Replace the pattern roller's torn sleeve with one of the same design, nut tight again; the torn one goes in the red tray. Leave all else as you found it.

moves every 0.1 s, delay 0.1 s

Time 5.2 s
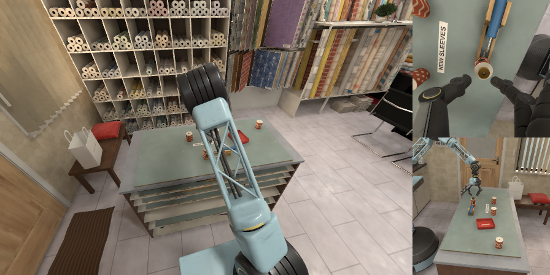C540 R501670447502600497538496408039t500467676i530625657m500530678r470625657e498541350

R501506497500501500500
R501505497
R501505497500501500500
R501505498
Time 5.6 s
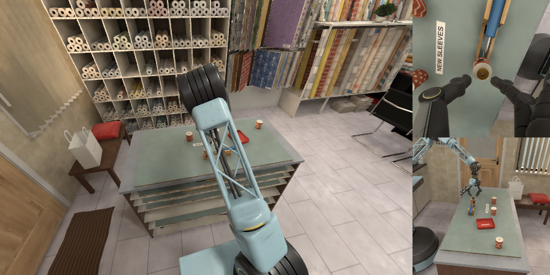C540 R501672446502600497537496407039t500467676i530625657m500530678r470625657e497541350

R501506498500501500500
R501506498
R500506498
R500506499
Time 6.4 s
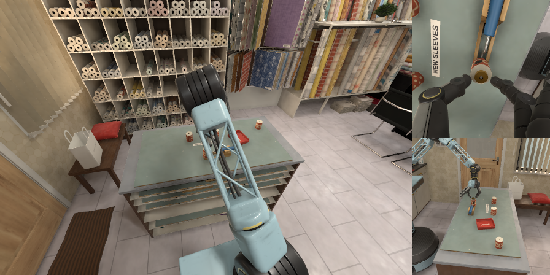C540 R501677445502600497536496407039t500467676i530625657m500530678r470625657e497543352

R500505500
R501505500
R500504500
R500504500
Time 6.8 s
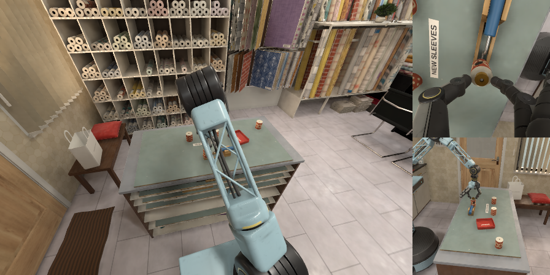C540 R501680445502600497536496407039t500467676i530625657m500530678r470625657e496544353

R500503500
R500503500
R500500500
hold
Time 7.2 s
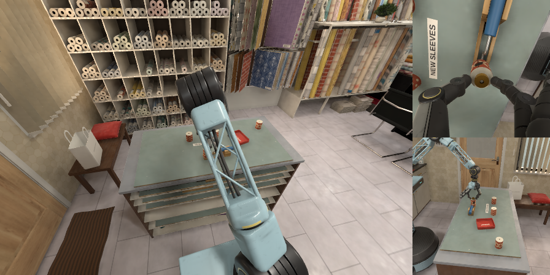C540 R501681445502600497536496407039t500467676i530625657m500530678r470625657e496544353

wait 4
R500498499500501501500
R501496499t500502500m500498500
R501495500t500505500m500495500
R500496500m500495500
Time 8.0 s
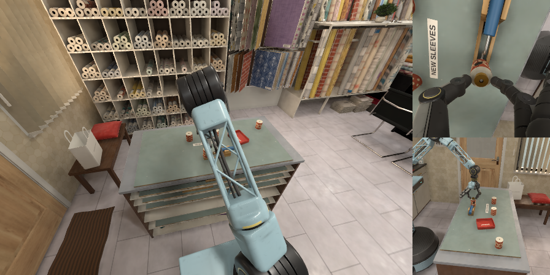C540 R502680445501600497535497406038t500468676i530625657m500529678r470625657e497544353

Rt500505500m500495500
Rt500501500i500499500r500499500
Rt500502499i500497503m500497499r500497503
Rt500502500i500494505m500497499r500494505
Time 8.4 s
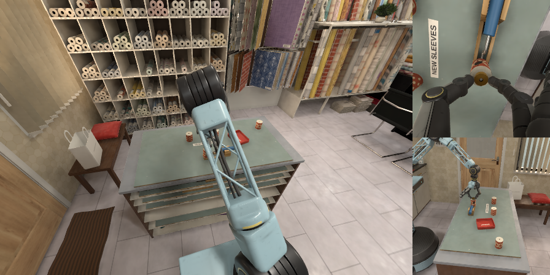C540 R501679445501600497535497406029t500473676i530624658m500524678r470624658e497543352

R500502500i500494505m500497499r500494505
R500503500i500496503r500496503
R500504500i500497503r500497503
hold
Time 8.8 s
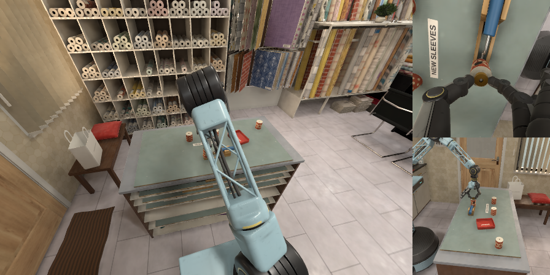C540 R501680445501600497535497406027t500474676i530618662m500524678r470618662e497544353

Ri500497502r500497502
Ri500501499r500501499
Ri500502498r500502498
Ri500499500r500499500
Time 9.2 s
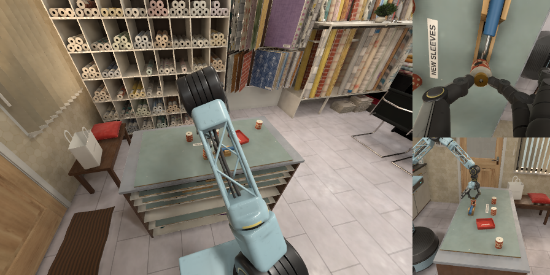C540 R501680445501600497535497406027t500474676i530617664m500523678r470617664e497544353

Rt500504499i500499501m500494499r500499501
Rt500513495i500497502m500479492r500497502
Rt500524490i500494504m500464483r500494504
Rt500530486i500492505m500456476r500492505
Ri500492505r500492505
Rt500530486i500492505r500492505
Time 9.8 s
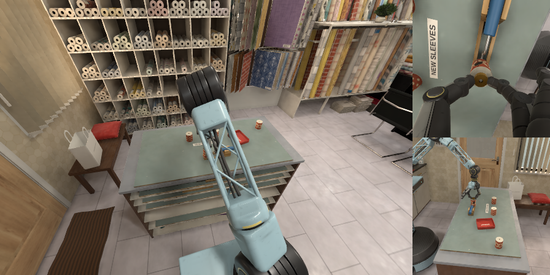C540 R501680445501600497535497407022t500476675i530611667m500521677r470611667e497544353

Ri500492505r500492505
Ri500492505r500492505
Ri500492504r500492504
hold
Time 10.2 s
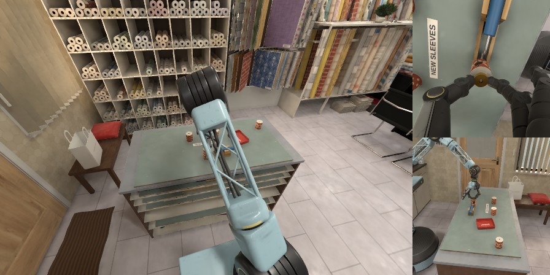C540 R501680445501600497536497407022t500476675i530602673m500521677r470602673e497544353

hold
R500501500500498500500i500498501r500498501
R500502500500497500500
R500503500500495500500
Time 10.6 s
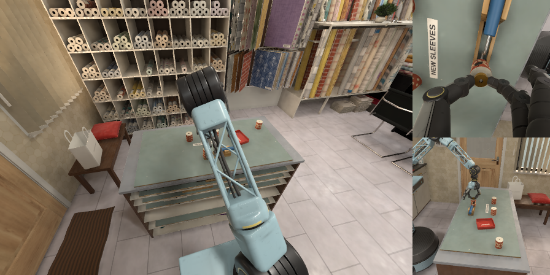C540 R501680445501600497536497407022t500476675i530596676m500521677r470596676e497544353

R500504500500494500500
R500504500500493500500
R500504500500492500500
R500504500500490500500
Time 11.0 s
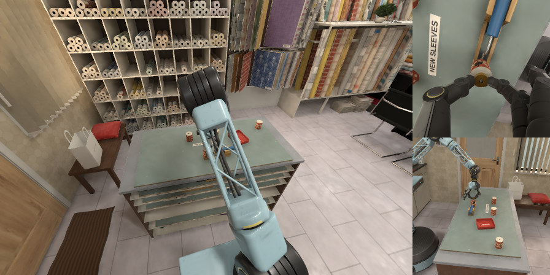C540 R501680445501600497543496410022t500476675i530595676m500521677r470595676e497544353

R500504500500490500500
R500504500500493500500
hold
hold
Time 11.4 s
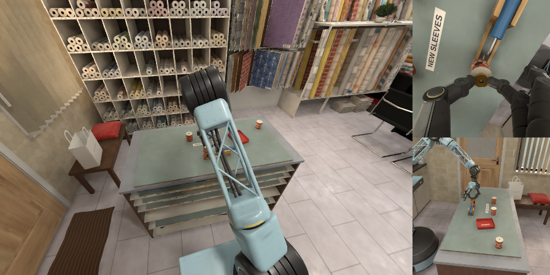C540 R501680445502600497553496415022t500476674i530595676m500521677r470595676e498543354

R500503500501478500500
R500503500501457500500
R500503500500446501500
R500503500500446501500
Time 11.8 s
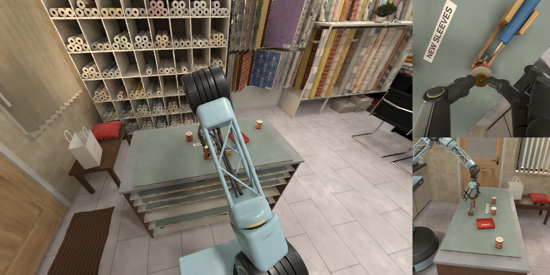C540 R501680445503600498574496433022t500476674i530595676m500521677r470595676e501542354

R500503500500446501500
R500503500500446501500
R500502501500446501500t500526489i500499500m500460480r500499500
R499502501500446501500t500525489m500462481e527495504
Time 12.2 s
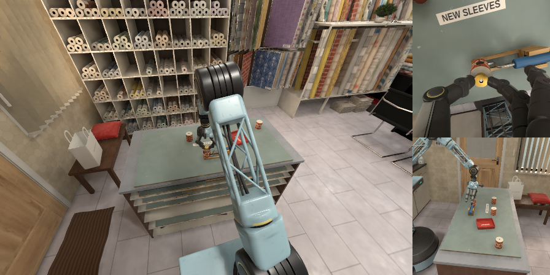C540 R502680445504600500600496502022t500476674i530595676m500521677r470595676e509540355

R499502500500447501500t500524490m500463482
R499502500500448501500t500523490m500464483
R499502500500449501500t500523491m500465484
R499502500500449501500t500522491
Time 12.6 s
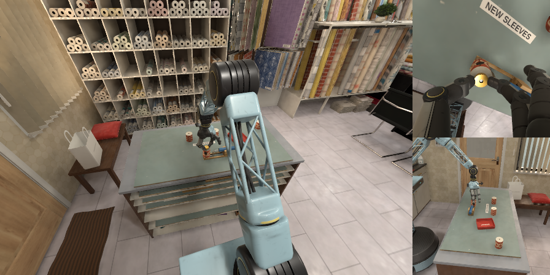C540 R502680445503600503572496569022t500476675i530594676m500521677r470594676e519538356

R499501500500449501500m500466484
R499501500500449501500
R499501500499450501500e531504507
R499501500499450501500
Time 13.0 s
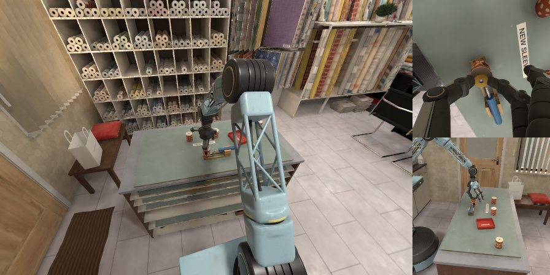C540 R502680445501600504509496600022t500476675i530594676m500522677r470594676e529538357

R500501500500450501500
R499500500500449501500
R499500500500449500500
R499500500500450500500
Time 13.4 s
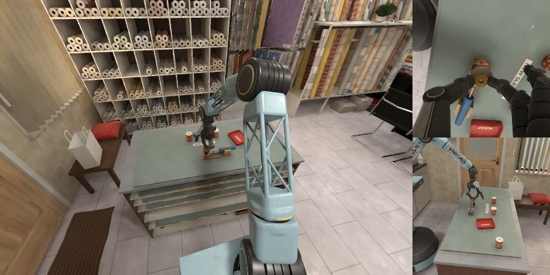C540 R502680445498600504442496581022t500476675i530594676m500521677r470594676e541539360

R499500500500450500500
R500500500499450500500m500467485
R500500501499450500500e527514510
R500500501500451500500
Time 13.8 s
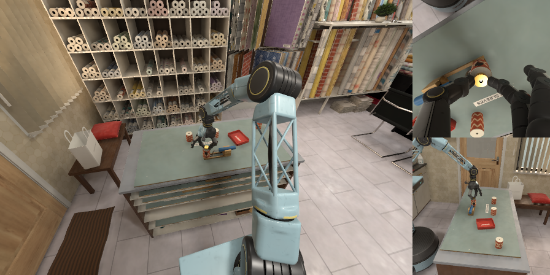C540 R502680445497600501403497522022t500476675i530594676m500521677r470594676e551543363

R500499500500450501500
R499499500500450500500t500521491m500468485
R500499501500450500500
R500499501500451500500
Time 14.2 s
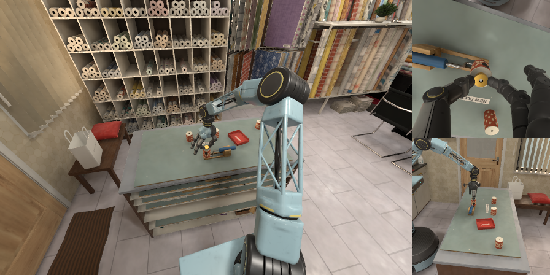C540 R502680445497600498412496453022t500476675i530594676m500521677r470594676e561549367

R500499500500451500500e520517509
R500499500500450500500
R500499500500450500500
R500499501500450500500
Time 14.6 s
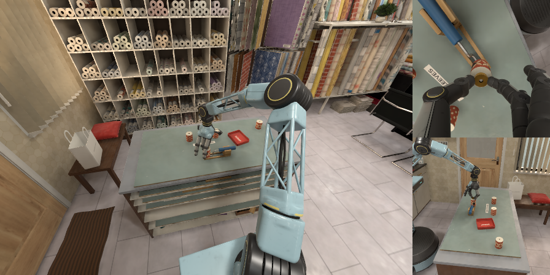C540 R502680445499600497464496407023t500476675i530594676m500521677r470594676e568556370

R500499500501451500500
R500499500501451500500
R500499500500456500500t500515495m500477491e514514505
R500499501500472500500t500504499m500493498
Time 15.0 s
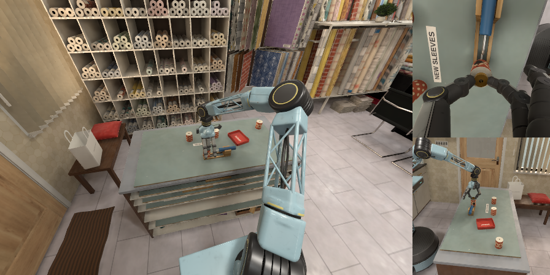C540 R502680445501600497533497406023t500476675i530594676m500521677r470594676e574561372

R500499501500488500500t500499500m500500501
Rm500501500
Rt500500499
Rt500500499m500500499
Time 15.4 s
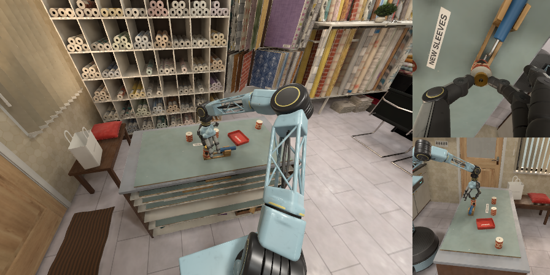C540 R502680445502600497557496418027t500474675i530594676m500524678r470594676e576564374

Rt500497499m500502499
Rt500494500i500511494m500505500r500511494
Rt500494501i500520489m500506500r500520489
Rt500497501i500520489r500520489
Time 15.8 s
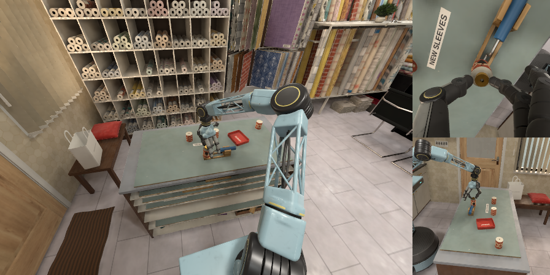C540 R502680445502600497556496418034t500470675i530599674m500527677r470599674e576564374

Ri500515490r500515490
R500500500500504500500i500512491r500512491
R500500500500521500500i500509493r500509493
R500500499500538500500i500506495r500506495
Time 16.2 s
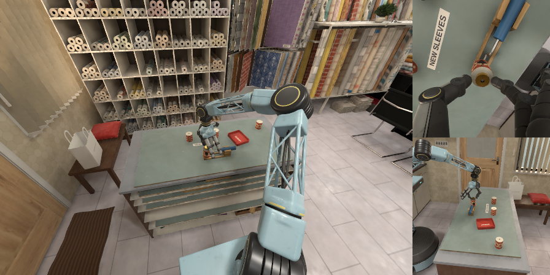C540 R502680445502600497552496415039t500468675i530621660m500530678r470621660e576564373

R500500499500547500500
R500500500500549500500t500499500e488486494
R500500500500549500500i500503497r500503497
R501500500500548500500
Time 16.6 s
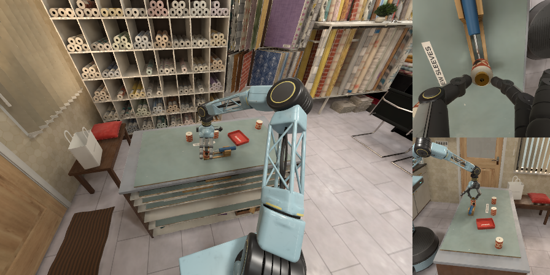C540 R501680445500600496489496401039t500468675i530622660m500530678r470622660e571558371

R500499499500548500500
R500499499500548500500
R500500500500548500500e485486492
R500500500500549500500
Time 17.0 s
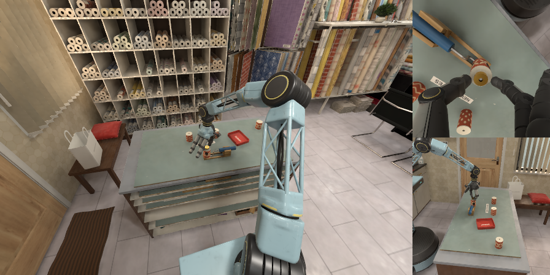C540 R502680445497600498428497431040t500467676i530622659m500530678r470622659e564552368

R500500499500550500500
R500499499500550500500
R500499499500550500500
R500500500500550500500
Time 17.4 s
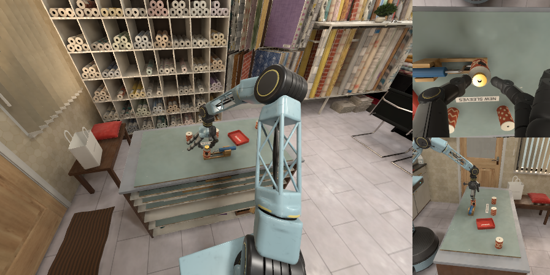C540 R502680445496600500400496495040t500467676i530622659m500530678r470622659e556546365

R500500499500550500500
R500500499500551500500e478491493
R500500500500551500500
R500500500500550500500
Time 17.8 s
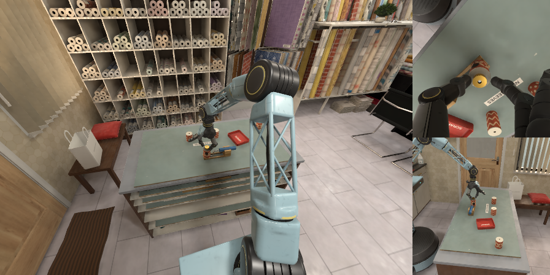C540 R502680445497600503422496563040t500467676i530622659m500530678r470622659e547541362

R499499500500550500500
R500500499499550499500
R500500500499550499500
R500500500500550500500
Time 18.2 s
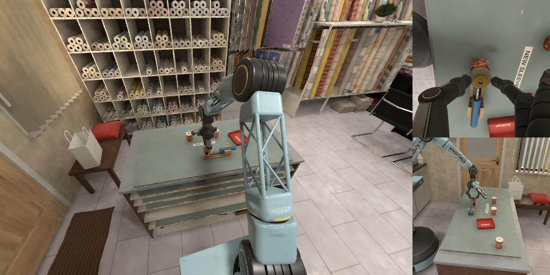C540 R502680445499600503483497599040t500467676i530622659m500530678r470622659e536538359

R500499500501551500500
R500500500500551499500
R499500500500550499500
R499501500500550499500e478502497
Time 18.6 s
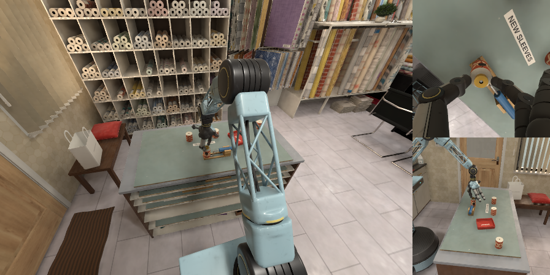C540 R501680445501600503553497585040t500467676i530622659m500530678r470622659e525537356

R500500499500550500500
R501500500500550500500
R500500500500550500500
R500500500500551499500
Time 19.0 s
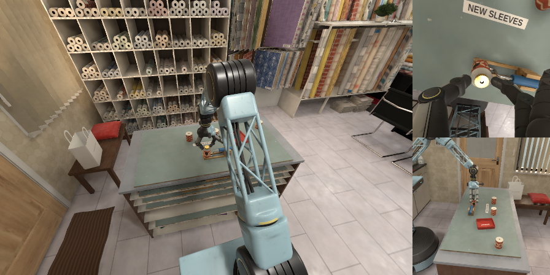C540 R502680445503600501596497528040t500467676i530622659m500530678r470622659e516538355

R500500500499551499500
R500500500499551499500
R500500500500552500500
R500500500500552499500
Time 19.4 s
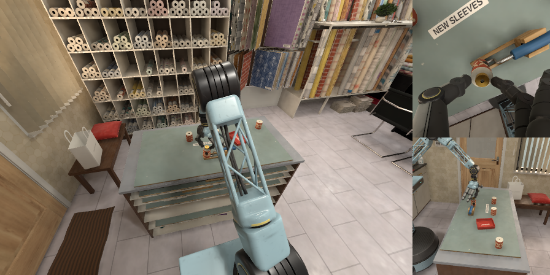C540 R502680445503600498590497457040t500467676i530622659m500531678r470622659e506540354

R500500500500553499500
R500500500500553499500
R501500500500552500500e484506498
R501500500500539500500
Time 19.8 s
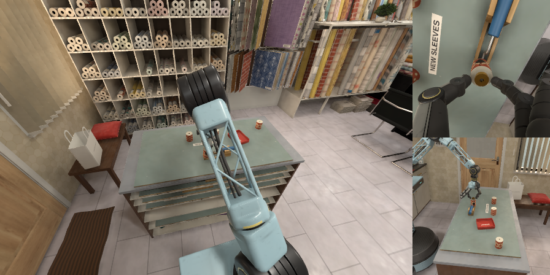C540 R502679445501600497535497406040t500467676i530622659m500531678r470622659e497543353

R501500500500519500500
hold
hold
R501500500500498500500t500501500i500502498m500499500r500502498
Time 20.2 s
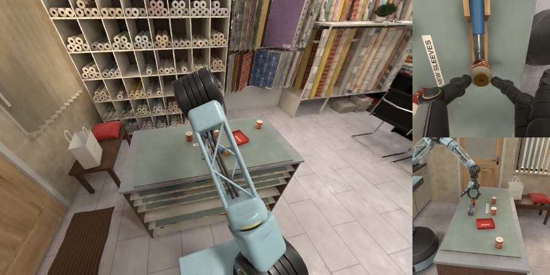C540 R502680445500600497510497401040t500467676i530622659m500531678r470622659e494544352

R501499501499498500500t500505500m500496500e495503500
R501499500499498500500t500508500m500492500e494503500
Rt500500501i500503497m500500501e497501499
Rt500503499i500502498m500495499r500502498
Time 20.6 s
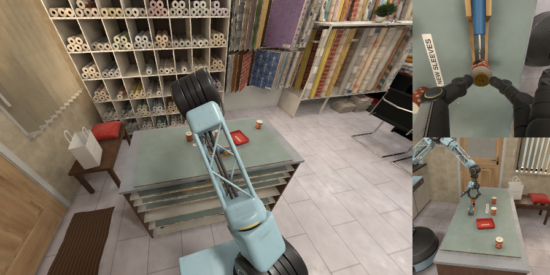C540 R502679445500600496512496401030t500472676i530621660m500526678r470621660e493545352

Rt500501500i500504497m500499500r500503497
Rt500505500m500495500
R500500500500498500500r500504496
R500500500500485500500t500501500m500499500e499500499
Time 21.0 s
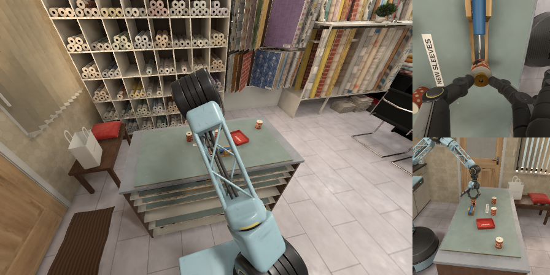C540 R502679445500600496512496401027t500474676i530624658m500524678r470620661e493545352

R500500500500471500500t500504499i500498502m500493498r500503497
R499500500500462500500t500508497i500493506m500486495r500499501
R500499500501455500500t500512496m500481493r500495504
R500499500501450501500i500492506r500493505
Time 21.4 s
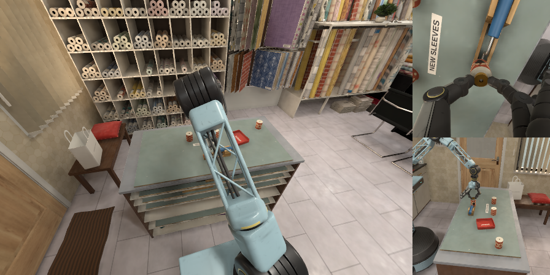C540 R502679445502600497552496415025t500475676i530621661m500522678r470619662e495544352

R500499500500448501500t500513496i500492506m500482494r500493505
R500500500500448500500i500492506r500492505
R500499500500448500500i500492505r500492505
R500499499500449501500t500512496i500492505r500492505
